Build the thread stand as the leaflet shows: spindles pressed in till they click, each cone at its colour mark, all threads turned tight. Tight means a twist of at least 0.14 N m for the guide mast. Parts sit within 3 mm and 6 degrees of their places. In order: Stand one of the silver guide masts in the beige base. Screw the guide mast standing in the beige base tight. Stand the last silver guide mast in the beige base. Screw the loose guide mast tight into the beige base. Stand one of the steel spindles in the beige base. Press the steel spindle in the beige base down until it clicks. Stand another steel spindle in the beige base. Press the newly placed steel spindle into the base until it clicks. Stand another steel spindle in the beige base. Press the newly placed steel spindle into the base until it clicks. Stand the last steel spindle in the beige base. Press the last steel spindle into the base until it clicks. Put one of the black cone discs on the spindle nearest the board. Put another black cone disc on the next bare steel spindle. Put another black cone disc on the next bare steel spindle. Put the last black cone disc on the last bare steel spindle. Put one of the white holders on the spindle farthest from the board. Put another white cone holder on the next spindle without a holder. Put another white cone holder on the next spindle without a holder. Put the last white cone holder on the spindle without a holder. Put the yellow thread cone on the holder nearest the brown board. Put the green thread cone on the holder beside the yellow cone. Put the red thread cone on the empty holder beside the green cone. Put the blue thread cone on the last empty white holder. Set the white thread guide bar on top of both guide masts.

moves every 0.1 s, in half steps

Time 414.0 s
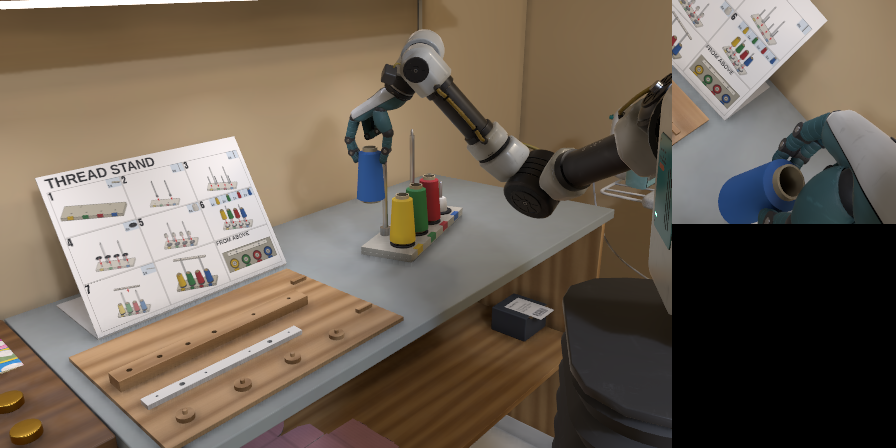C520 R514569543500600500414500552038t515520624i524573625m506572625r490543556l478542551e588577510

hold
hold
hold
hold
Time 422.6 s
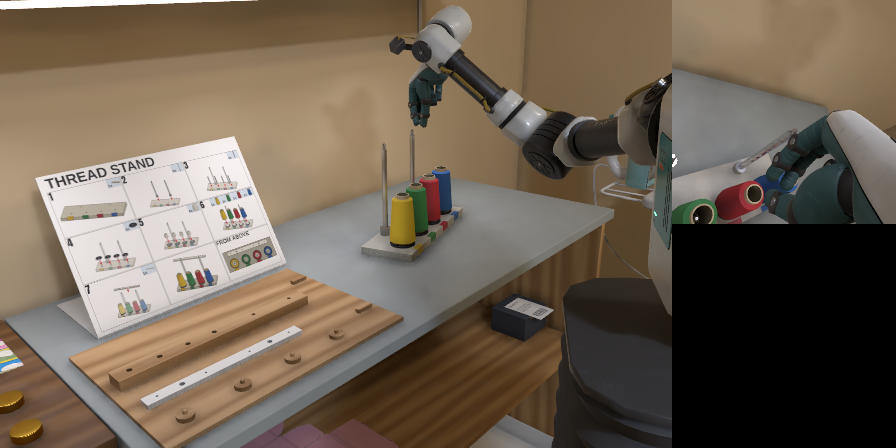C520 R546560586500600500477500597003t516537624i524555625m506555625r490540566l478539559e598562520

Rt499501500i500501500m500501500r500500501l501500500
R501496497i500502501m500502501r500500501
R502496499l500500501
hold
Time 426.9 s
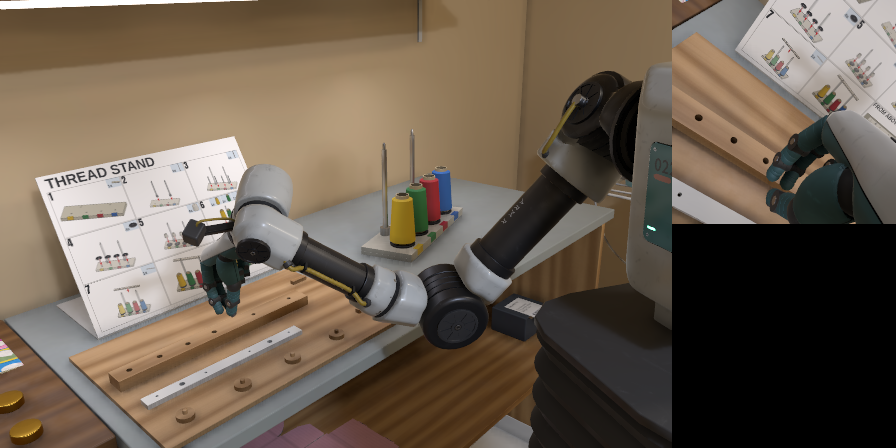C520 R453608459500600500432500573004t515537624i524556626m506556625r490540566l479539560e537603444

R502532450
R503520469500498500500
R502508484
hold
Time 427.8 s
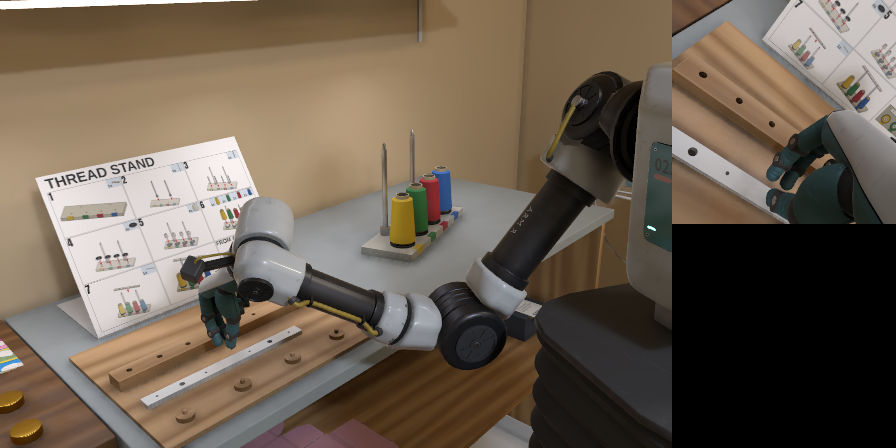C520 R453615452500600500431500573004t515537624i524556626m506556625r490540566l479539560e541606437

R505534496
R503526497
R503518497
hold
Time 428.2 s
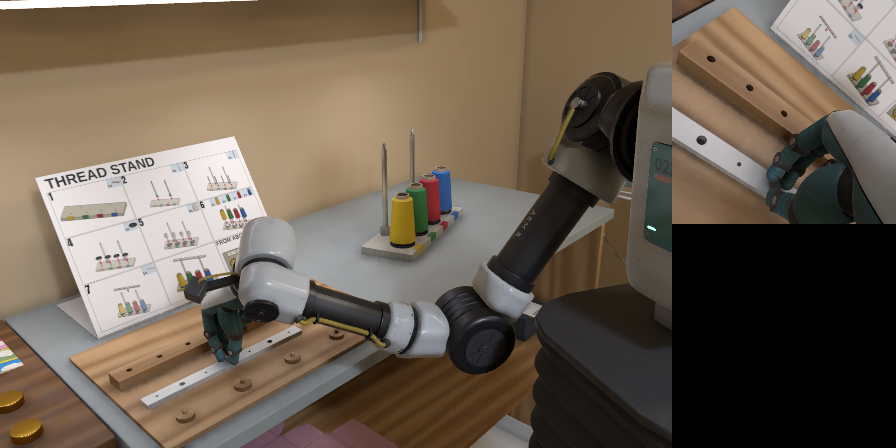C520 R454622451500600500431500573004t515537624i524556625m506556625r490540566l479539560e543607438

hold
R504504499
R513504499
R523504504
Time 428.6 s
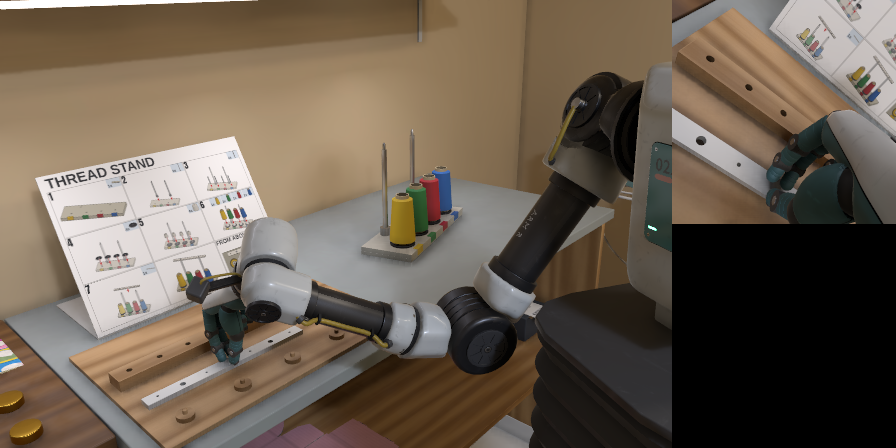C520 R454622451499600501431499573004t515537624i523556625m506556625r490540566l479539560e544607438

R527506504i501501500
R526506505
R518504502
Ri500502501
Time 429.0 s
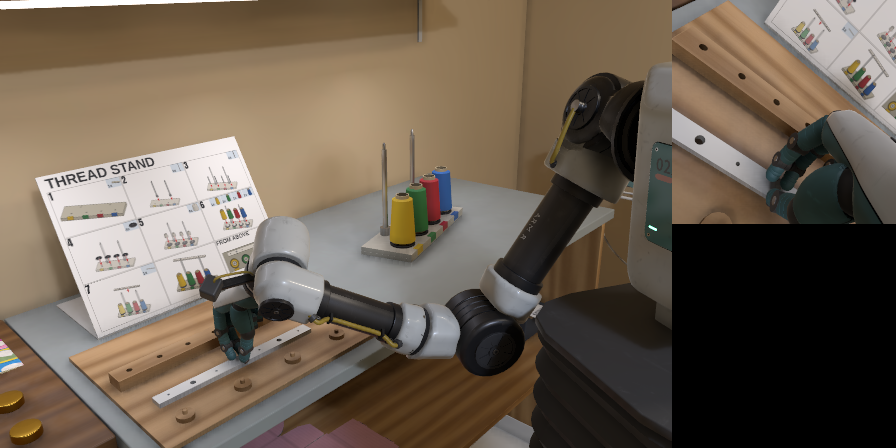C520 R458622452499600500431499572004t515537624i524556625m506556625r490540566l479539560e547609439

R506504500
hold
hold
R504490500
R504474499t500494500i500508501m499507501
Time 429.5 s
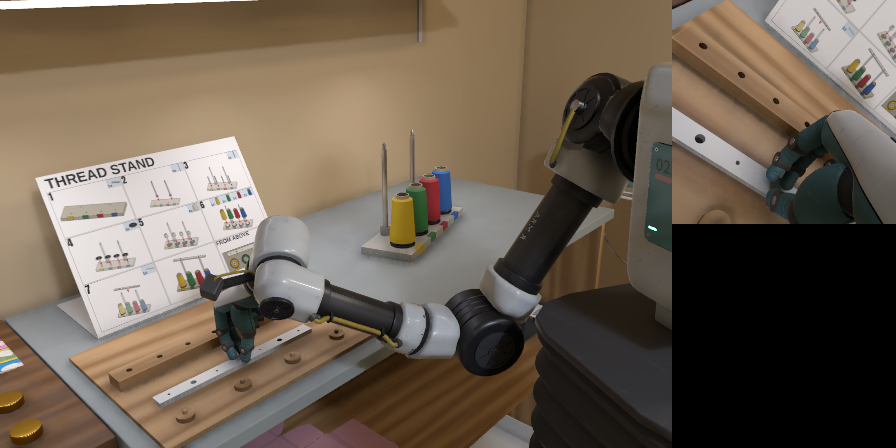C520 R458621452500600500431500573005t515537624i524557626m506557625r490540566l479539560e547609439

R496452495t500482500i500521500m500519500
R488436492t500471500i499527499m500524500
R476420483t500465500i500533499m500533500
R468412478t501467498i500530498m500533499
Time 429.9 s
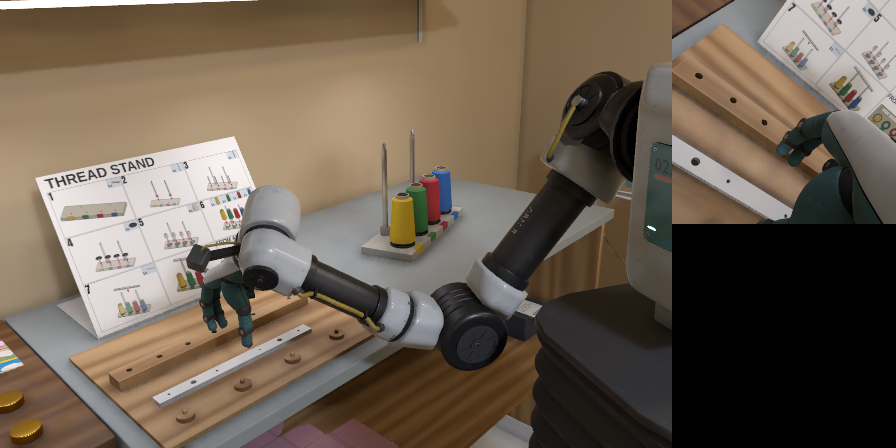C520 R455609451500600500431500573073t515503625i524592626m506590626r490540566l479539560e540605437

R463412478m500523499
R469426482500502500500
R480446488
R488464492
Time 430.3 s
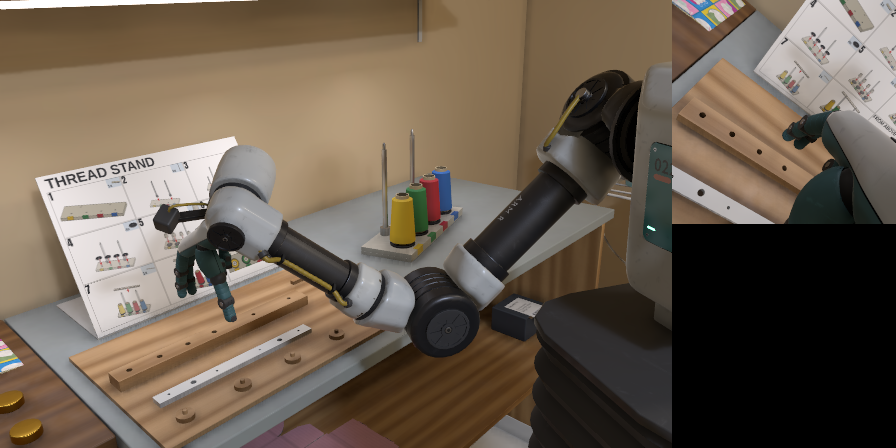C520 R449596448500600500432500573096t516488623i524605624m506606625r490540566l479539560e530596432

R496482495
hold
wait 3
Rm500499500
Ri497501500m499485500
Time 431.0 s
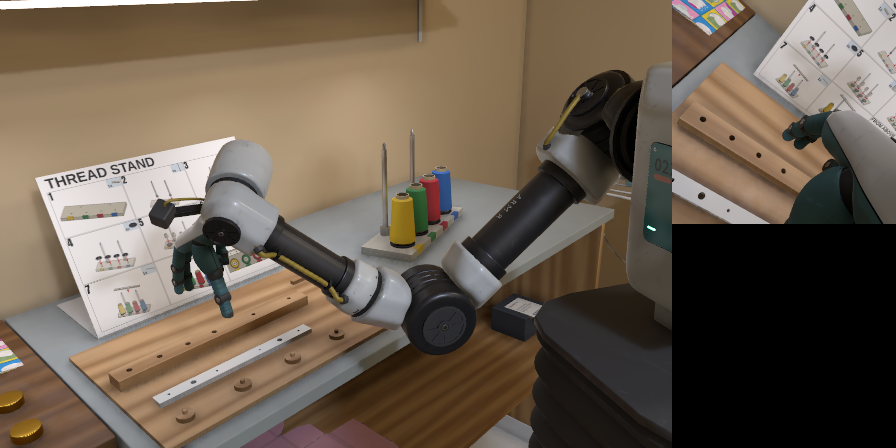C520 R448595447500600500432500573096t516488623i524605624m506605625r490540566l479539560e529595431

Ri494501500m498453485
Ri493500500m499446465
Ri494499500m501460454
Ri497499500m502484466
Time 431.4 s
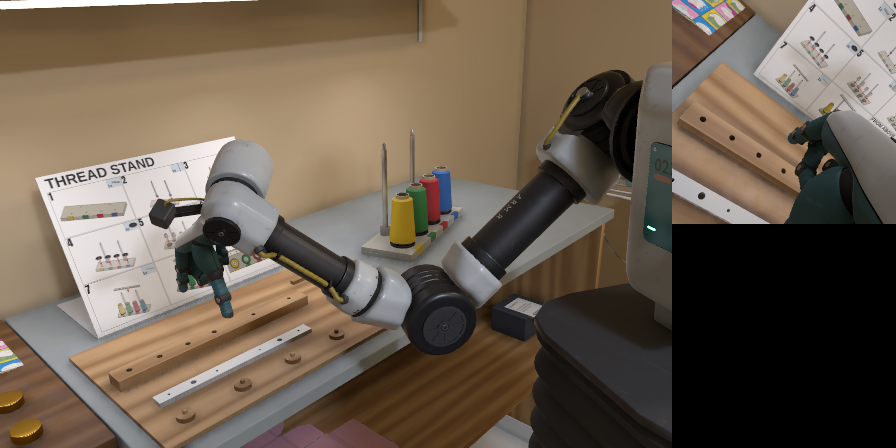C520 R448595447500600500432500573073t516488623i516606624m505546584r490540566l479539560e529595431

Rm501495484
Rm500499495
hold
R504502500t500515501i500489501m500500499
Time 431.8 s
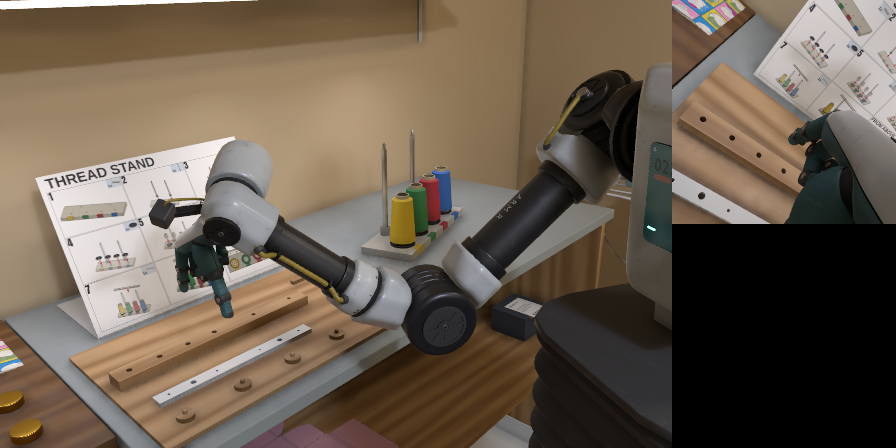C520 R448595447500600500432500573071t516488623i515605624m506544575r490540566l479539560e529595431

R510516503t500517499i500489502
R518534508t500515496i500487499
R523550510t500511490i500487490
R525560514t500511485i500487485
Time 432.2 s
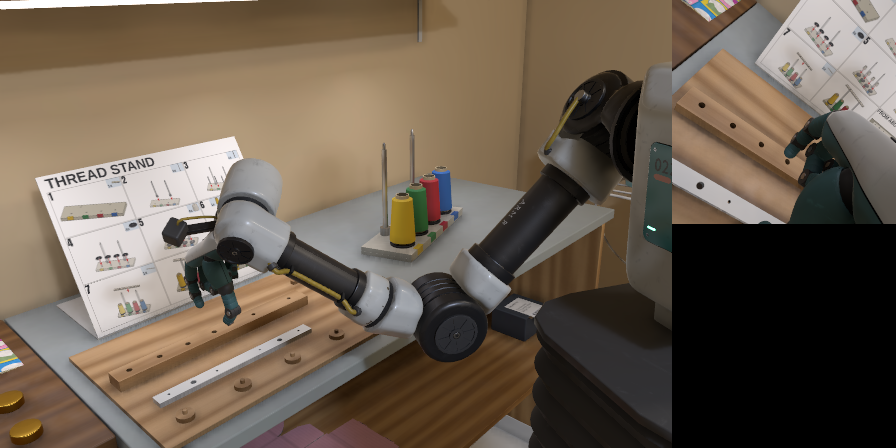C520 R451601449500600500432500573043t516508619i515587622m506544574r490540566l479539560e533599433

R524562512t501512487i501489485
R526560511t500505495i501494495
R525556510t500503498i500499502m500500499r500500499l500500499
R521546509t500503499i500498499m500499500l501500500
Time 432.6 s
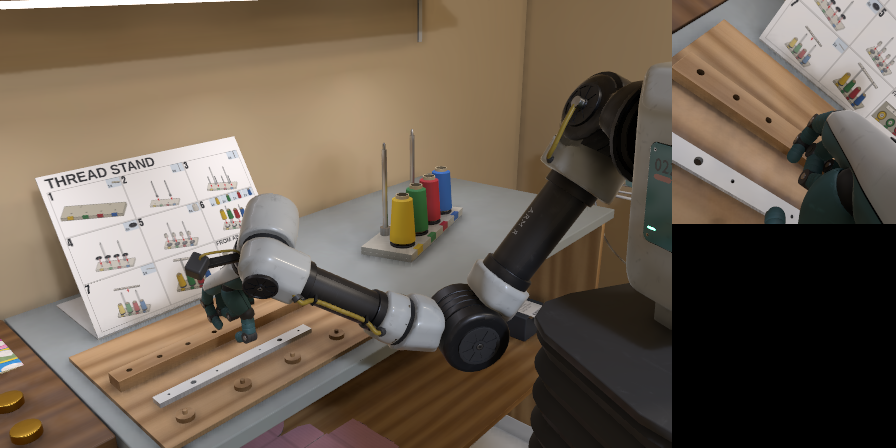C520 R456615451500600500432500573027t516518608i516577612m506544574r490540566l478539559e541606437

R516532507i500499496m500499500
R510516503t500502499m500500501
R504504500i500498499
Rt500502499i501495499m500501499l500500499
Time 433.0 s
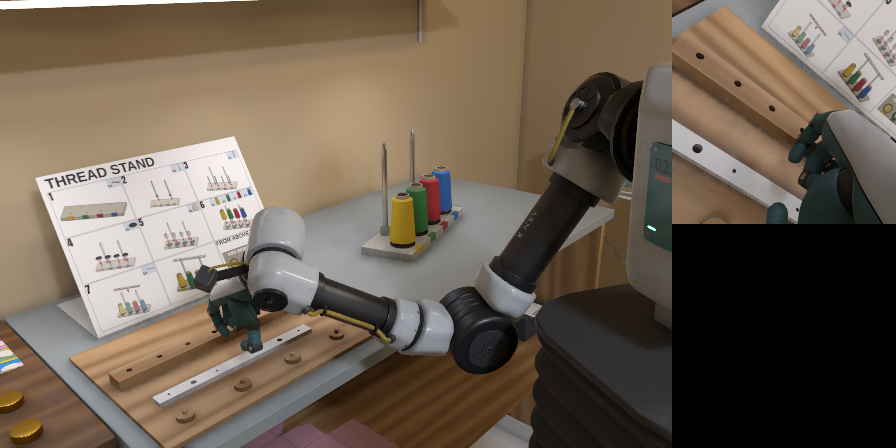C520 R457619452500600500432500573023t516521606i516574607m506543575r490540566l479539559e545608439

Rt500499500i500498500m500500499l499500500
Rt500502500i500498500
Rt500499501i500501501m500500501r500500501l500500501
Rt500499500
R502498499t500499500i500499500
R504508500t500503499i500497499m500500499r500500499l501500499
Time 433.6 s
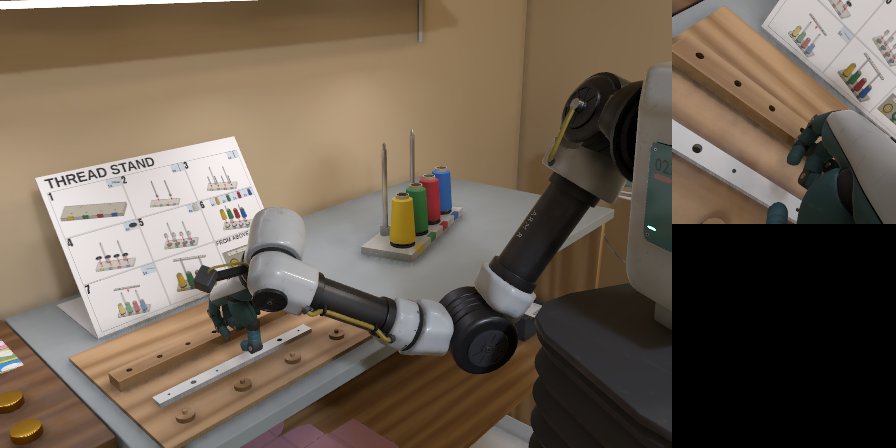C520 R457619452500600500432500573022t516521606i517572608m506544575r490540566l478539560e545608439

R504520500t500501500i500499500m500500499r500500499l501500500
R505532502t500501500
R504534500
R504530500m500500501
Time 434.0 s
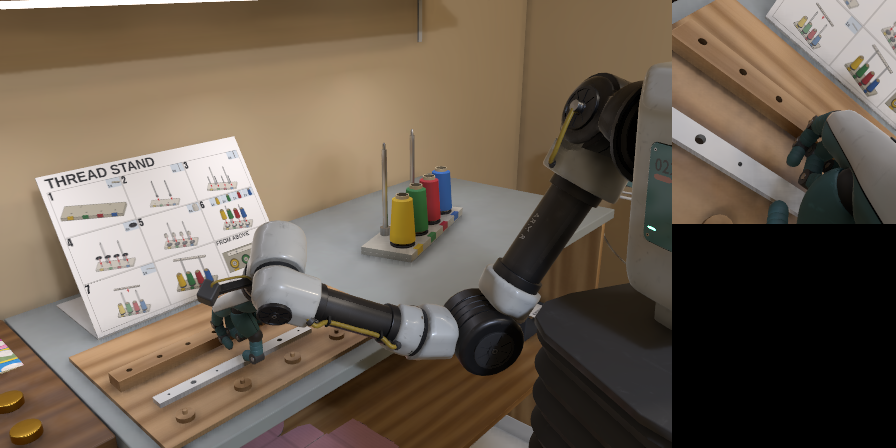C520 R457625453500600500432500573020t516522606i517571608m506544574r490540566l479539560e547609440

R504520499
hold
R501500497
hold
hold
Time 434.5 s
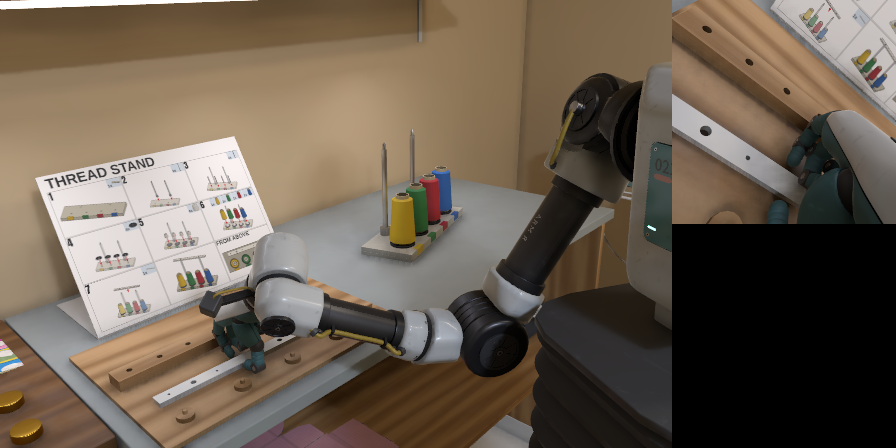C520 R457628453500600500432500573020t516522606i517571608m506544575r490540566l479539560e549610440

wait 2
R502498499
hold
R502500499
hold
R504498499
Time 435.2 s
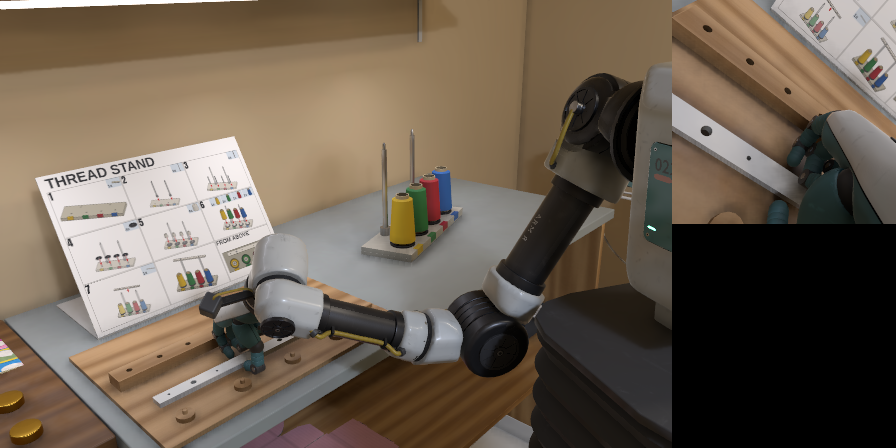C520 R457628453500600500432500573020t516522606i517571608m506544575r490540566l479539560e549610440

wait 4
R502500499
hold
hold
Ri500501501
hold
hold
Rt501505500i500496501
hold
Ri501495500
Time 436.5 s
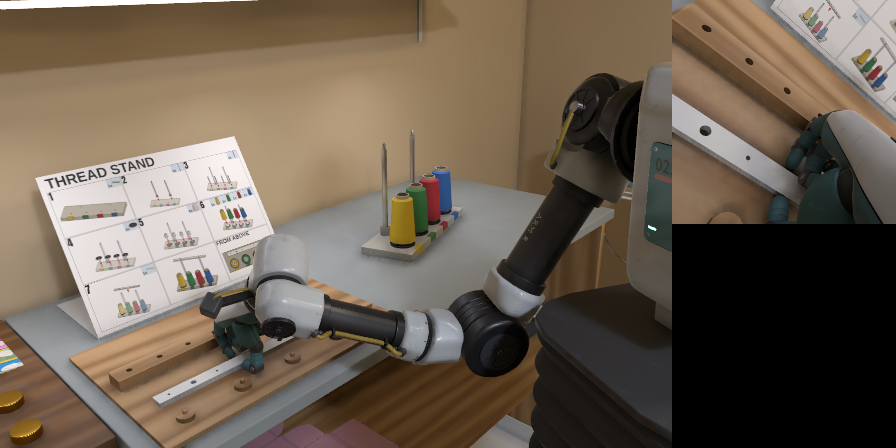C520 R457628453500600500432500573014t517526606i517568608m506544575r490540566l479539560e549610440

R503498497i501495500
Rt500501500i500495500
Rt500497500i500496500
Ri501496500
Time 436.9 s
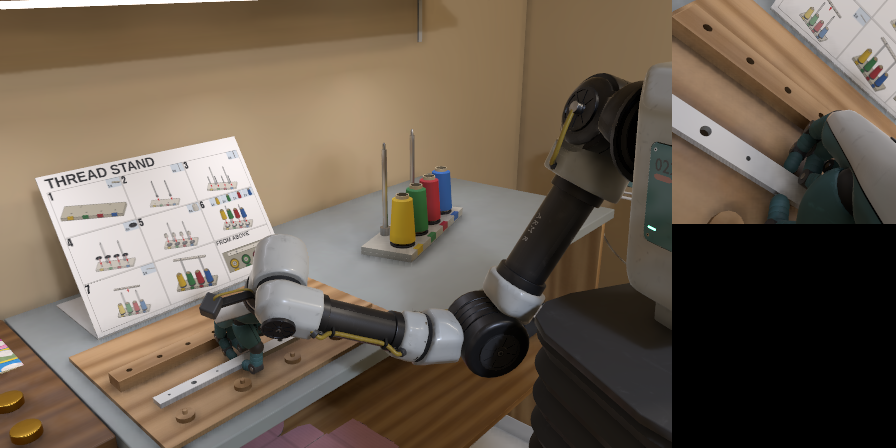C520 R457628453500600500432500573012t517526606i518563607m506544575r490540566l479539560e549610440

R502498499i501496500
Ri500496500
R502500499i500496500
Ri500500501
Rt500503500i500499500m500500499l500500499
R504498499t500505499i500497499m500500497r500501498l500500498
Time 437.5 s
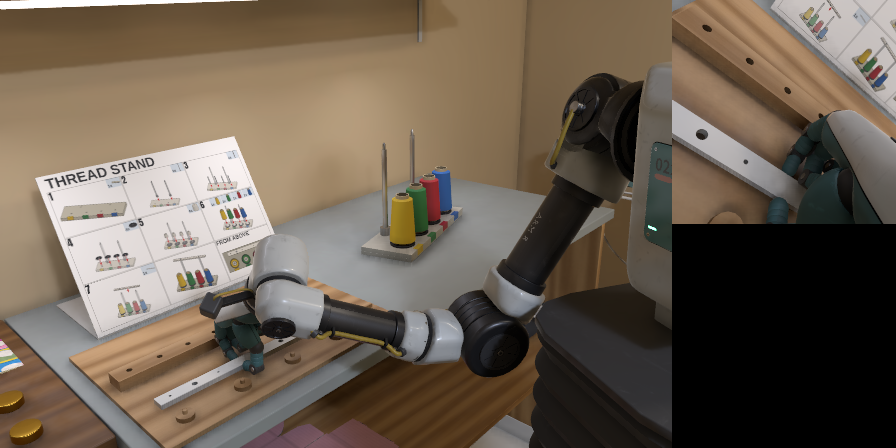C520 R457628453500600500432500573012t517525606i518560607m506544574r490540566l479539559e549610440

Rt500507498i500495497r500500497l500500497
Rt500505498i501495497m500500497r500500497
R502500499t500505498i501493497m500500497r500500497l501501497
Rm500500497r500500497
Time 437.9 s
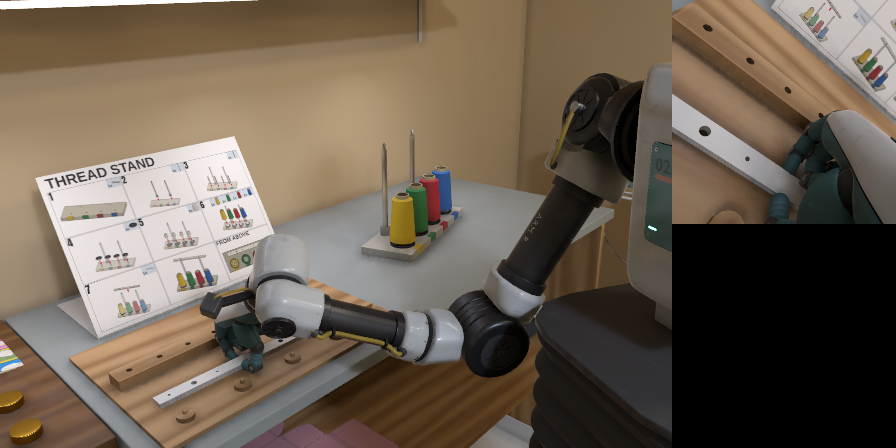C520 R457628453500600500432500573009t517528607i518561608m506544570r490540562l479539556e549610440

Rm500500497r500500497l501501498
Rm500500497r500500497l500500498
hold
Rm500500497r500501498l500500498
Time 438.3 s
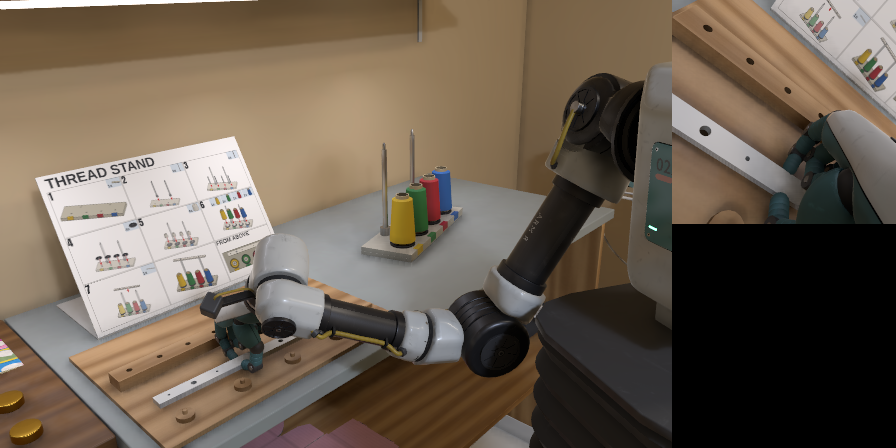C520 R457628453500600500432500573009t517529607i518561608m506544566r490540559l479540553e549610440

R502500499
R502492499m500500497r500501498l500501499
R501482502
R497474510500496500500
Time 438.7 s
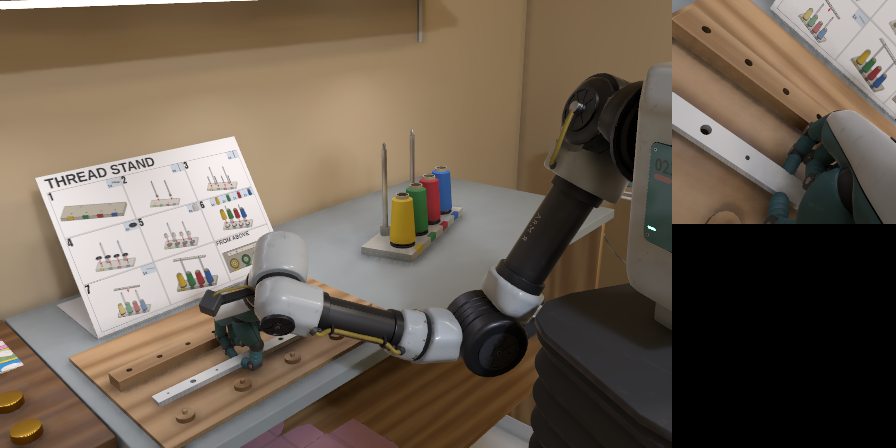C520 R458627453500600500432500573009t518529607i518562608m506544563r490541557l479541552e548610440

R496468519500494500500m500501499r499501499l500501499
R495462530500490500500
R491454538500490500500
R487444550500486500500
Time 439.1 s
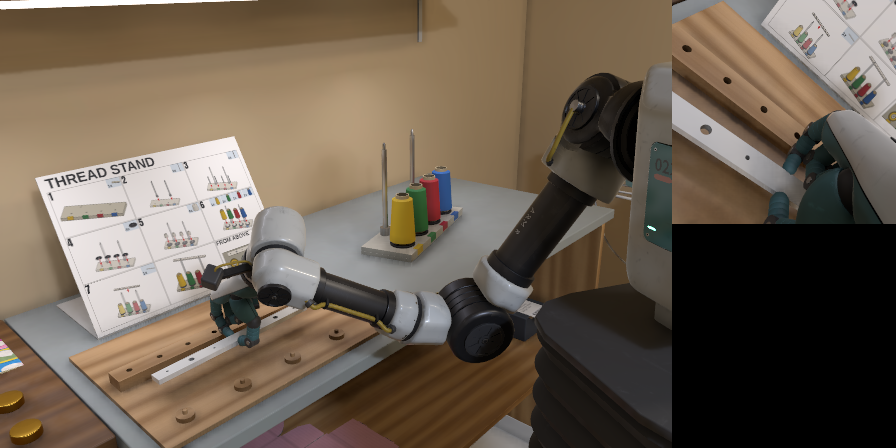C520 R456620460500600500427500569009t518529607i518562608m506545562r490542556l478542551e546608446

R485434560500482500500
R483422571501478502500
R480414576501476502500
R483414577500476500500
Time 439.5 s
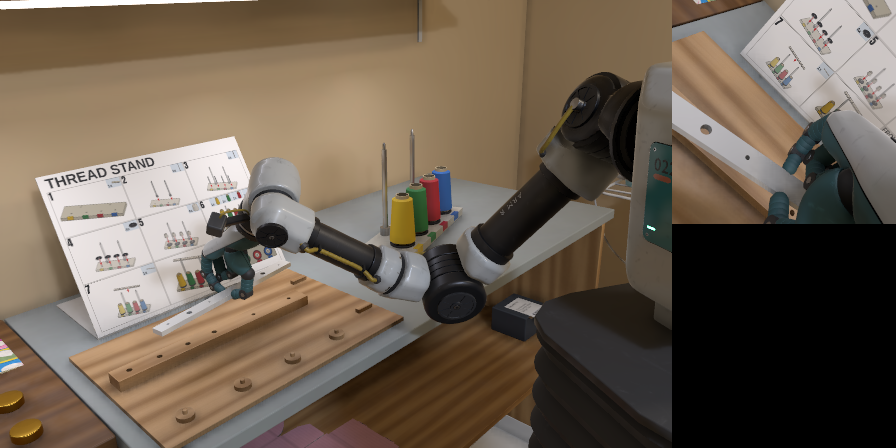C520 R452606474500600500418500557009t518529607i518562608m506545562r490542556l478542551e540601463

R481410578500474500500
R480410576500474500500
R480408576498474501500
R482408576498476501500
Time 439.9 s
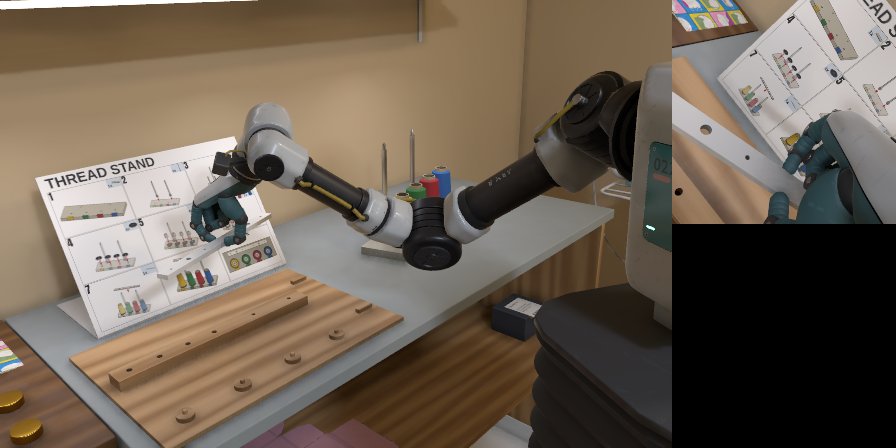C520 R448591487501600500410501543009t518529607i518562608m506545562r490542556l478542551e536588482

R483408573501476502500
R484410569501476502500
R485412566501476502500
R488422558500478500500
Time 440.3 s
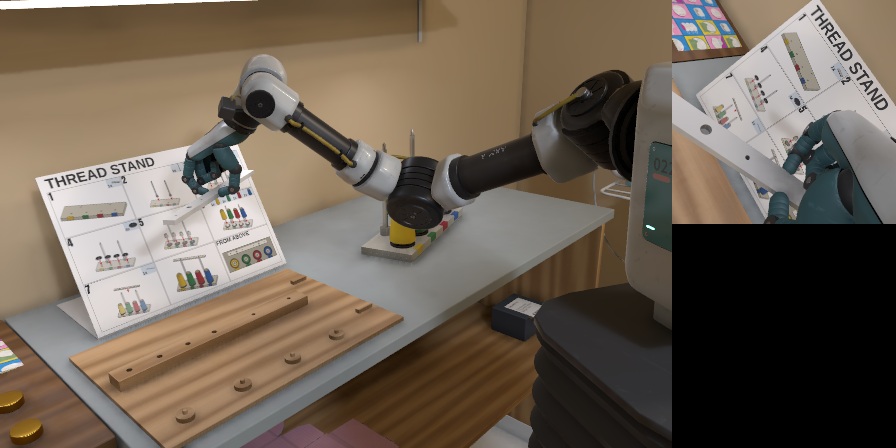C520 R444572503500600500403500526009t518529607i518562608m506545562r490542556l478542551e532573491

R491432549500482500500
R493444537500486500500
R496452527501488502500
R498466518501492502500
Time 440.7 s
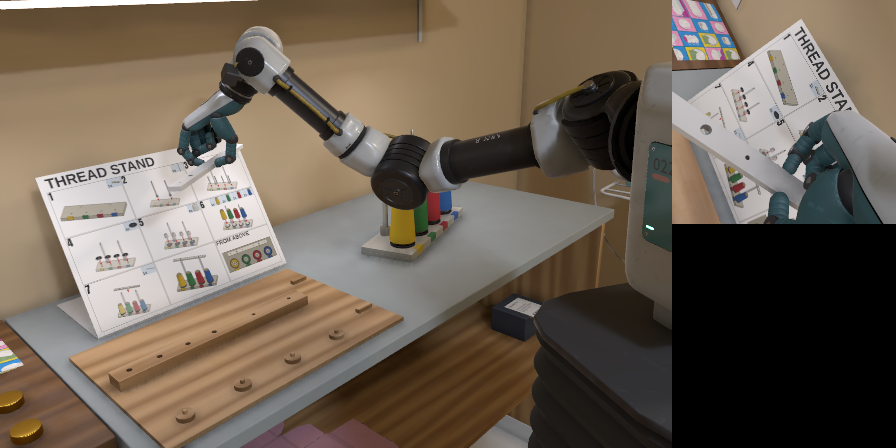C520 R442563510500600500401500516009t518529607i518562608m506545562r490542556l478542551e527564491

R501476513501496502500
hold
R503492501
hold
Rt498503497i502491495r500501500
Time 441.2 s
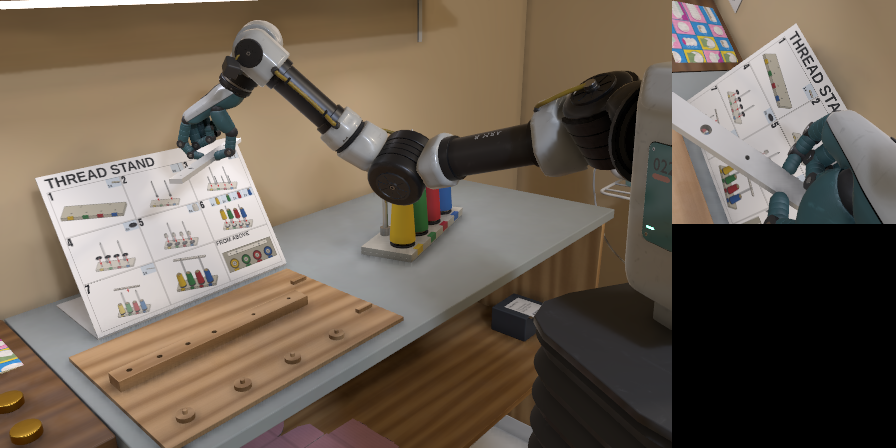C520 R442561512500600500401500515009t518529607i518562608m506545562r490542556l478542551e526561491

hold
hold
hold
R503496497
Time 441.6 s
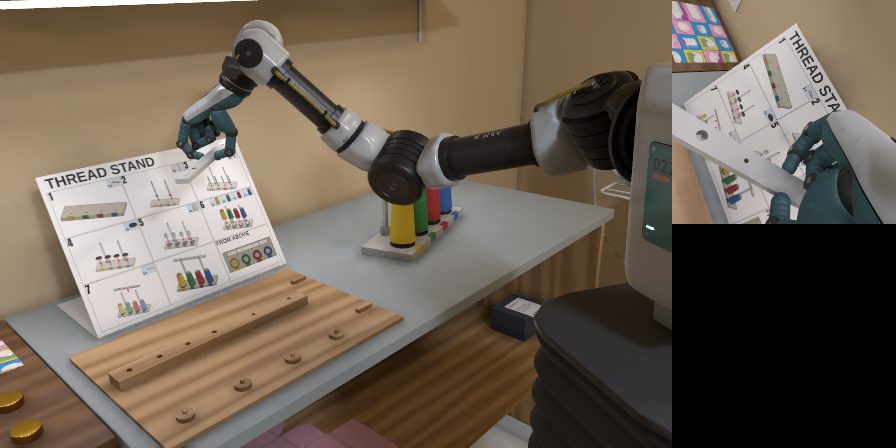C520 R442561512500600500401500515009t516529607i518562608m506545562r490543556l478542551e526562491

hold
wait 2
B500500497
B500500487
B500500473
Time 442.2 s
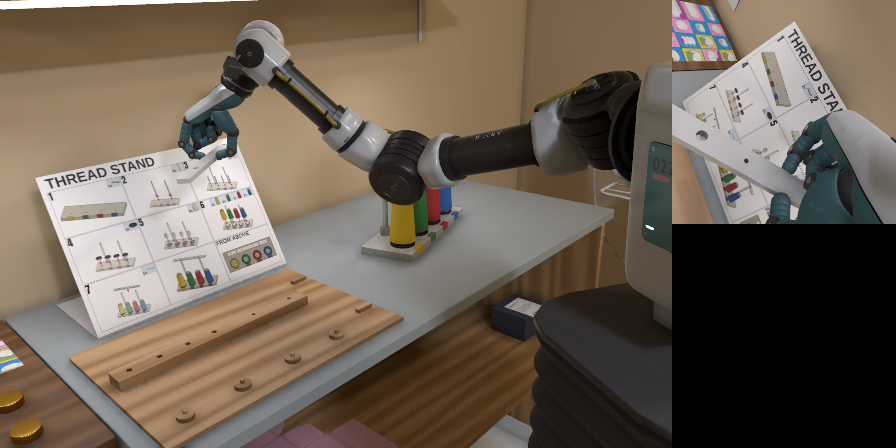C520 R443561514500600500401500517009t516529607i518562608m506545562r490543556l478542551e527562492

R504494499 B500500458
B500500445
B499500434
B499500427
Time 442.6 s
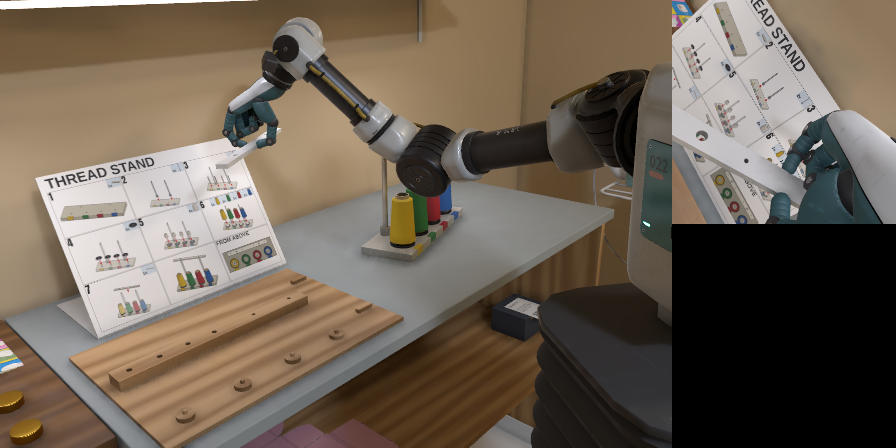C520 R461561536500600500405500531009t516529607i518562608m506545562r490543556l478542551e542561502

B499500423
B500501422
B500501424
B500500429
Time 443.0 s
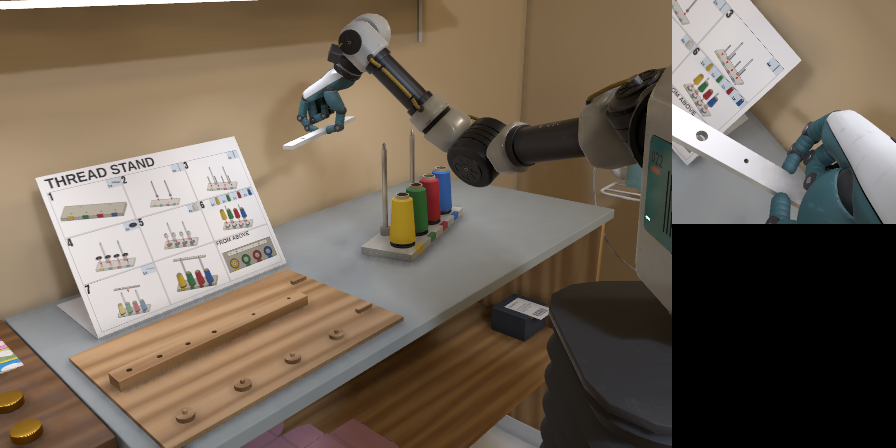C520 R495561563500600500414500551009t516529607i518562608m506545562r490543556l478542551e565562512

B499500438
B499500449
B500500463
B500500477
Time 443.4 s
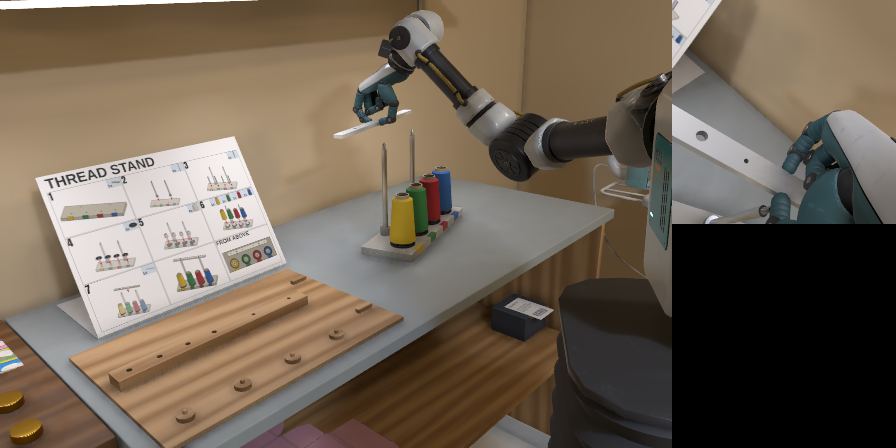C520 R521561577500600500422500563009t516529607i518562608m506545562r490543556l478542551e583562517

Rt500502498
hold
hold
hold
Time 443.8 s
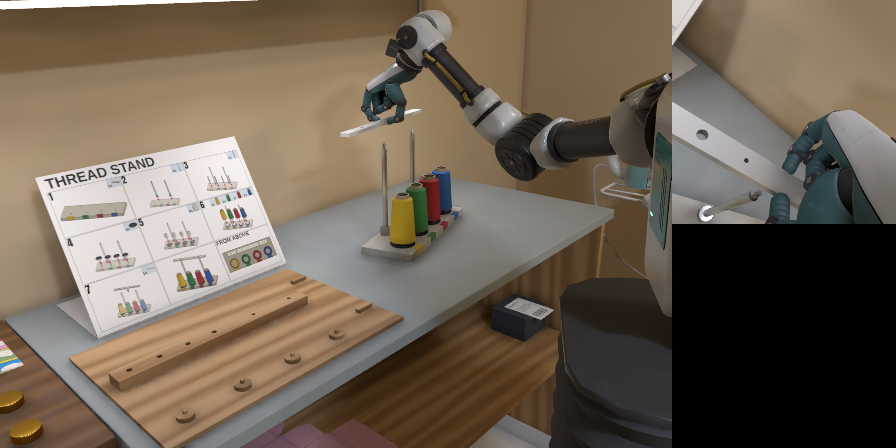C520 R524561578500600500423500564009t517529607i518561608m506545562r490543556l478542551e585562517

hold
R509496507500498500500
R514496518500496500500
R522500534500492500500
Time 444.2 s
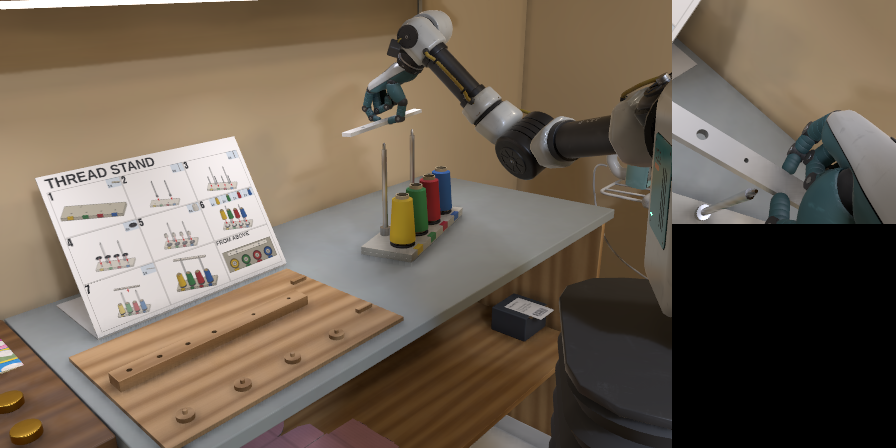C520 R524561579500600500423500564009t517529607i518561608m506545562r490543556l478542551e586561518

R526506546500488500500
R528514551500486500500
R526520550500484500500
R521520543503484501500
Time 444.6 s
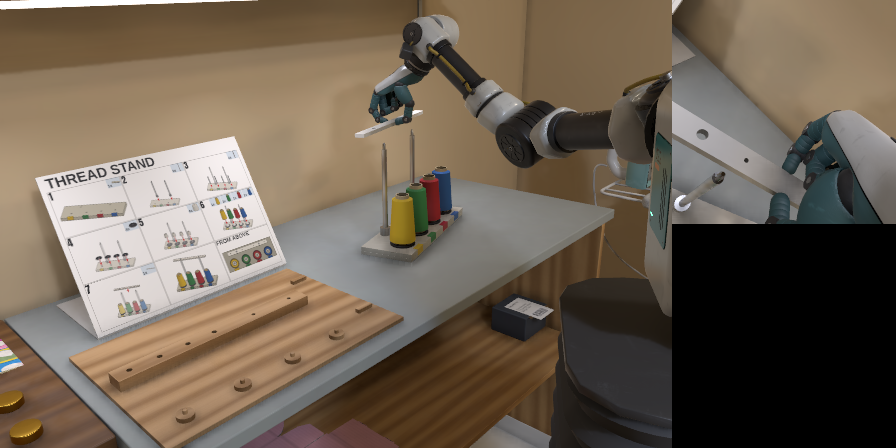C520 R529564590500600499417501556009t517529607i518561608m506545562r490543556l478542551e585555519

R517516532503486501500
R512512521502490499500
R508508510502494499500
R503502501
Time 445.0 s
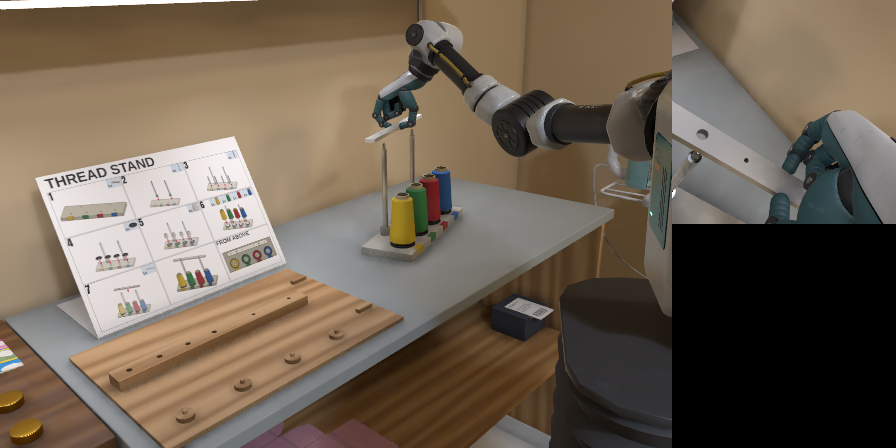C520 R532568596500600500413500549009t517529607i518561608m506545562r490543556l478542551e584551519

R503498497
hold
hold
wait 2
R505496496
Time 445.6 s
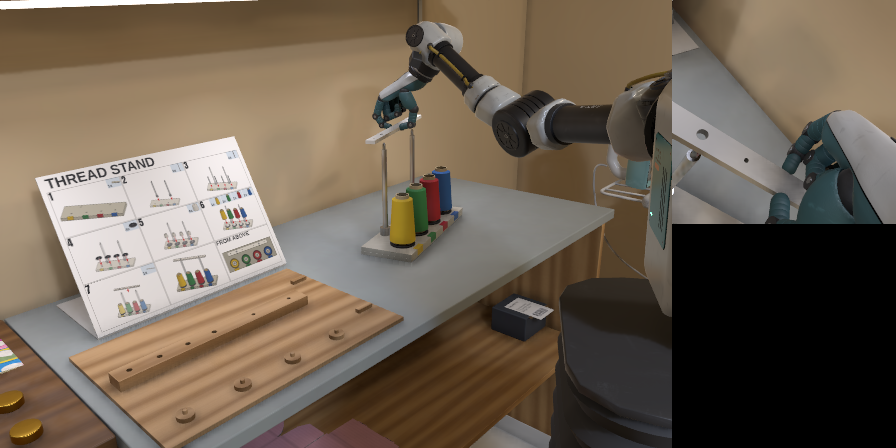C520 R532568596500600500413500549009t517529607i518561608m506545562r490543556l478542551e584551519

hold
hold
hold
R507504497500502500500
R512512498500504500500
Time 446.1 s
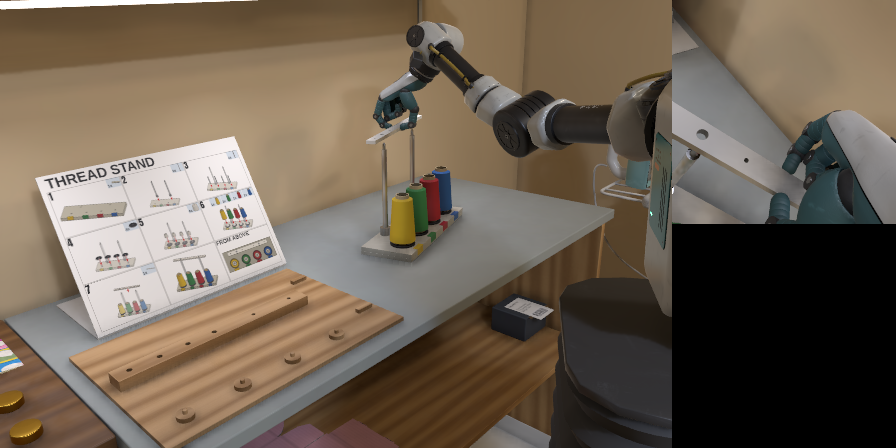C520 R532568596500600500413500549009t517529607i518561608m506545562r490543556l478542551e585552520

R511516496
R507512495
R502510495
R502508495
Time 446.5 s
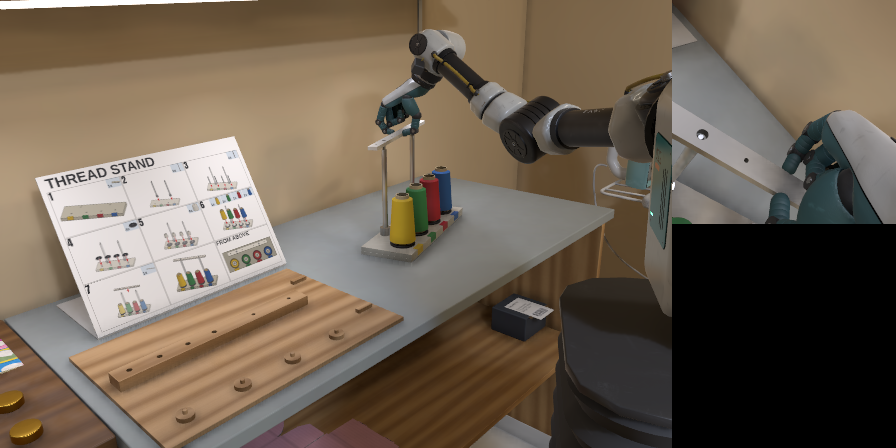C520 R533572596500600500414500551009t517529607i518561608m506545562r490543556l478542551e588554520

hold
hold
hold
R503500497
R501506497
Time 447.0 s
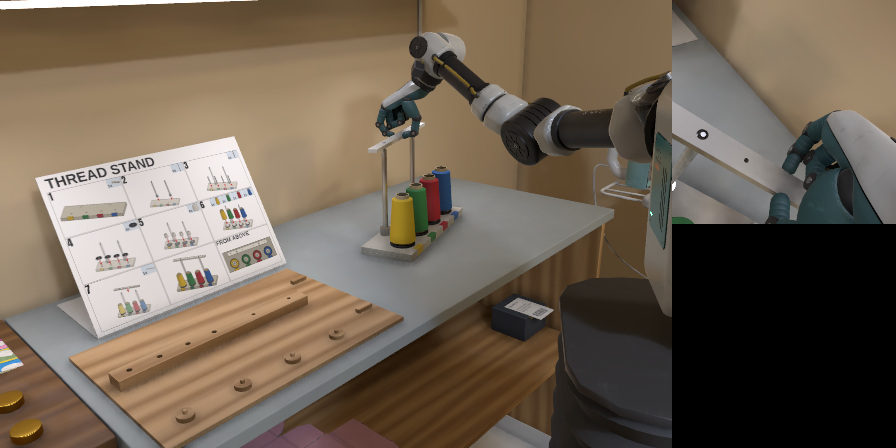C520 R533573596500600500414500551009t517529607i518561608m506545562r490543556l478542551e588555520

R502510495
R502506495
R502502495
hold
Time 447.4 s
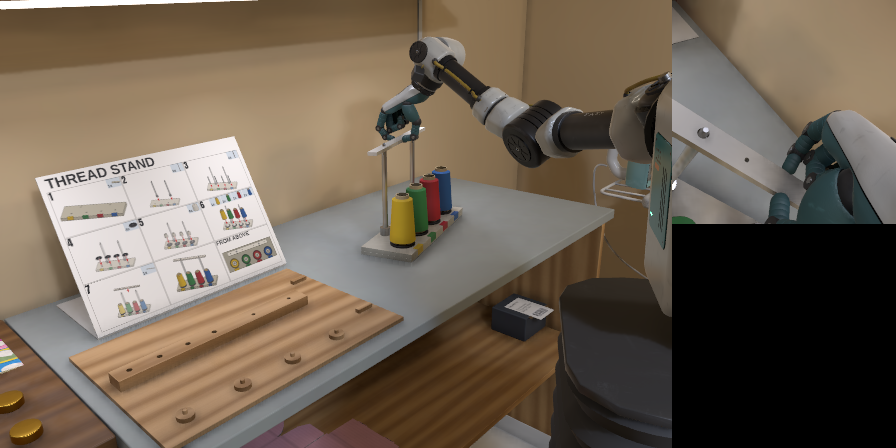C520 R533575596500600500414500551009t517529607i518561608m506545562r490543556l478542551e589556520

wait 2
Rt500501499i501495498
Rt499500500i500499500
Rt500498500i500502500
Rt499496500i499505500
